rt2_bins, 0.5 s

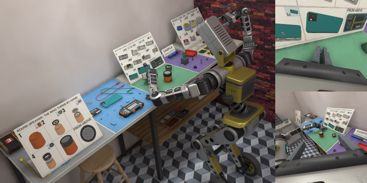R 325 -287 365, 47 82 -34, 87 -50 0, 110. L 654 163 15, 73 -34 -59, -42 -91 0, 9. Base. Camera -895 1369 1125, 69 -49 -53, -64 -76 -13

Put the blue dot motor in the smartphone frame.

0 128 128 128 128 128 128 0 124 133 152 128 126 132 236 128 128 128
